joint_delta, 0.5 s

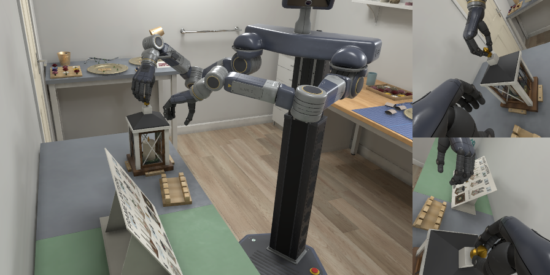R joints 86 68 -49 90 87 -93 -35, 427 -455 1150, 9 -1 -100, 86 50 7, 10, tips 15 35 124, 21 61 125, 4 60 124, -12 57 122, -27 59 109. L joints -4 90 -83 68 96 -49 -12, 472 -235 1137, 4 -20 -98, -17 96 -21, 44, tips 15 -17 124, 21 -77 125, 4 -76 125, -13 -77 121, -28 -79 109. Torso joints 662. Base. Camera 1397 621 1647, -71 -56 -42, -63 78 2

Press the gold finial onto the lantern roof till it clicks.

R503489495503493504495490t501517494i499488496m501491496l500501500 L500500500500500500500499t500500500i500500500m500500500l500500500 B500500500
